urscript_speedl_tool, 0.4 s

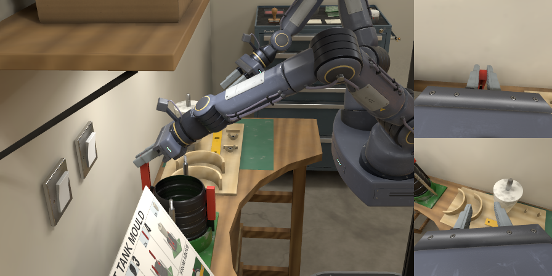R 45 609 1552, -78 57 -26, -32 0 95, 45. L -186 618 1107, -81 57 10, 12 0 99, 14. Base. Camera 1662, -2 45 89, 100 3 0

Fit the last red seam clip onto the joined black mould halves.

speedl(in_tool([0.000, 0.000, 0.000, 0.00, 0.00, 0.00]), a=5) # right
rq_move(151) # right
speedl(in_tool([-0.029, 0.001, 0.019, 0.00, 0.00, 0.00]), a=5) # left
rq_move(255) # left
set_base([0.000, 0.000, 0.000])
